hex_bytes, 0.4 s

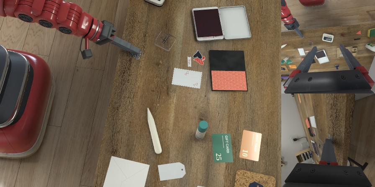R -11 1271 722, 81 57 -13, -52 81 26, 0. L 32 987 959, 0 100 0, 15 0 99, 80. Camera 2037, 0 91 41, 100 0 0

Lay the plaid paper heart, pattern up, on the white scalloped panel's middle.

80A869768800800800FE88007FF800800800800000
